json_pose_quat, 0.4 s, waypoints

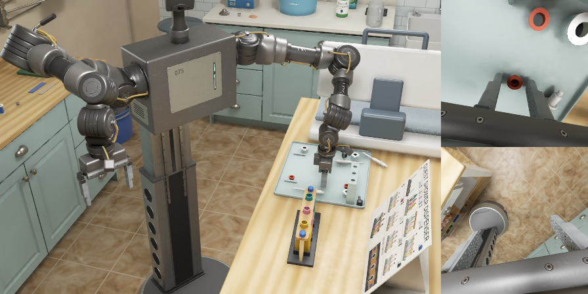R 418 -476 407, 0 0 -100, 0 -100 0, 110. L 382 404 24, 0 0 -100, 66 -75 0, 39. Base. Camera 1488 -884 1230, -69 50 -53, 60 80 -3
{"right": {"position": [0.418, -0.476, 0.407], "rotation": [0.000, -1.000, 0.000, 0.000], "gripper": 0.110}, "left": {"position": [0.382, 0.404, 0.024], "rotation": [0.000, -0.936, -0.351, 0.002], "gripper": 0.039}, "base": [0.000, 0.000, 0.000]}

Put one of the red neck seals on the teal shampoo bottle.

{"right": {"position": [0.417, -0.476, 0.407]}, "left": {"position": [0.382, 0.403, 0.023], "rotation": [-0.001, -0.936, -0.352, 0.002], "gripper": 0.012}, "base": [0.001, 0.000, 0.000]}
